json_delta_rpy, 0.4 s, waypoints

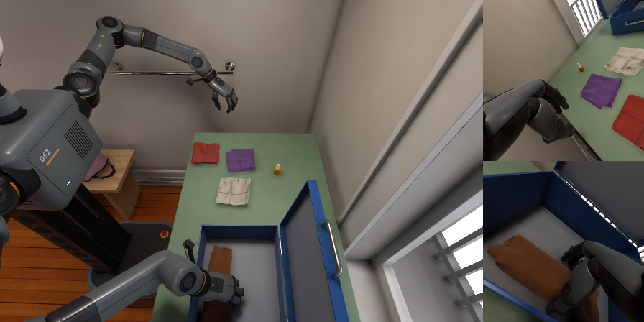R 575 -283 33, -16 0 -99, 99 1 -16, 83, tips 16 -3 124, 28 96 125, 6 97 125, -17 96 121. L 534 412 182, 2 0 -100, -94 33 -1, 30, tips 17 -24 123, 26 -70 125, 6 -71 125, -15 -70 121. Base. Camera 665 -450 825, -5 65 -76, 100 5 -2

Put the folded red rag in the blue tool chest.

{"right": {"position": {"x": 12.8, "y": 14.8, "z": 137.7}, "rotation": {"roll": 0.1, "pitch": -2.9, "yaw": 8.1}, "thumb": {"thumb_x": 0.1, "thumb_y": 0.0, "thumb_z": 0.0}, "index": {"index_x": 0.1, "index_y": -0.2, "index_z": 0.0}, "middle": {"middle_x": 0.0, "middle_y": 0.1, "middle_z": -0.2}, "ring": {"ring_x": 0.2, "ring_y": -0.3, "ring_z": -0.1}}, "left": {"position": {"x": -0.1, "y": 0.1, "z": 0.0}, "grip": 0.32, "thumb": {"thumb_x": -0.1, "thumb_y": -0.1, "thumb_z": 0.0}, "index": {"index_x": 0.3, "index_y": -0.8, "index_z": -0.1}, "middle": {"middle_x": 0.0, "middle_y": -0.5, "middle_z": 0.0}, "ring": {"ring_x": 0.0, "ring_y": -0.3, "ring_z": 0.5}}, "base": {"forward": 1.8, "left": 0.0, "turn_left": 0.0}}
